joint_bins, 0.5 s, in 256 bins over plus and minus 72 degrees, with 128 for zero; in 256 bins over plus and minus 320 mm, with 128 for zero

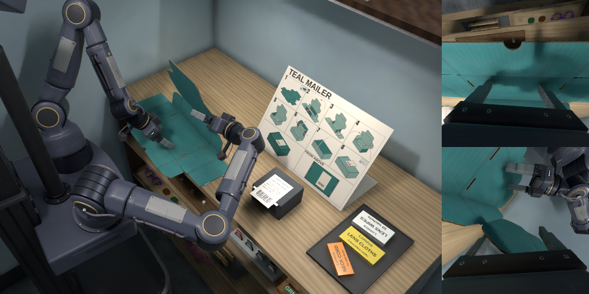R joints 51 85 90 86 -28 69 -29, 493 -74 140, -16 97 -18, -73 1 69, 100. L joints -19 37 19 135 -108 43 124, 385 41 18, 55 -6 -83, 11 99 0, 100. Torso joints 451. Base. Camera -42 -977 1043, 39 59 -71, 83 -56 -1

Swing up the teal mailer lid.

146 130 126 157 125 116 130 232 128 128 128 128 128 128 128 232 128 128 128 128
